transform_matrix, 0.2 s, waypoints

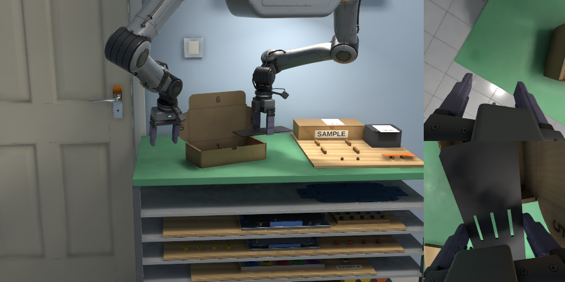R 366 -162 957, 0 0 -100, 100 2 0, 89. L 278 279 980, 31 1 -95, 2 -100 0, 70. Base. Camera -1400 851 1442, 88 -40 -25, -41 -91 0
right matrix: -0.016 1.000 -0.003 0.366 1.000 0.016 0.000 -0.162 0.000 -0.003 -1.000 0.957; gripper: 0.089
left matrix: 0.952 0.022 0.305 0.278 0.021 -1.000 0.007 0.279 0.305 0.000 -0.952 0.980; gripper: 0.070
base: 0.000 0.000 0.000

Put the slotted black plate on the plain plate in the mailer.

right matrix: -0.016 1.000 -0.002 0.368 1.000 0.016 0.000 -0.108 0.001 -0.002 -1.000 0.953; gripper: 0.085
left matrix: 0.952 0.022 0.305 0.278 0.021 -1.000 0.006 0.279 0.305 0.001 -0.952 0.980
